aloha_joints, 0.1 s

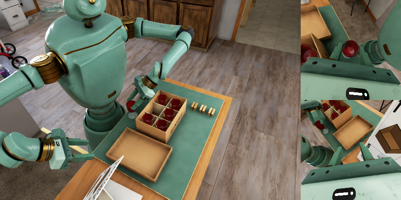R joints 106 90 -90 107 -69 77 -83, 461 -349 187, 26 71 -65, 94 -34 0, 53. L joints 100 31 -99 115 -78 53 -61, 361 -38 96, -33 -63 -70, -89 46 1, 49. Torso joints 243. Base. Camera 868 -468 759, -48 53 -70, 77 64 -4
[1.744, 0.533, -1.730, 2.012, -1.353, 0.926, -1.066, 0.44, 1.843, 1.574, -1.565, 1.874, -1.205, 1.345, -1.440, 0.48, 0.243, 0.000, 0.000, 0.000]

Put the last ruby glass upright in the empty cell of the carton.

[1.749, 0.533, -1.725, 2.014, -1.350, 0.930, -1.063, 0.38, 1.843, 1.574, -1.565, 1.874, -1.205, 1.345, -1.440, 0.48, 0.243, 0.000, 0.000, 0.000]
